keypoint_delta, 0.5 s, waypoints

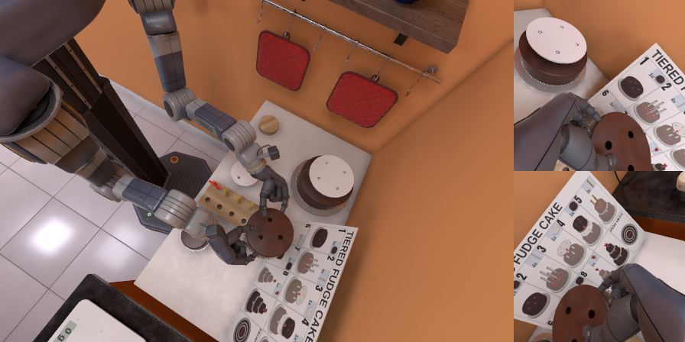R 59 653 70, 83 48 26, 1 46 -89, 36, tips 15 11 124, 15 82 126, 6 43 74, -10 40 66, -21 39 59. L 117 659 160, 3 48 -88, -83 -47 -29, 36, tips 15 -12 125, 15 -83 125, 6 -43 74, -10 -40 66, -21 -39 59. Base. Camera 851, 9 92 39, 99 -10 0

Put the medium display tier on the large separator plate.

R571467562499500499500496507t500501500i501492500m500500500r500500499l500500500 L566466559513506503488492494t500500500i500508501m500500501r500500500l500500500
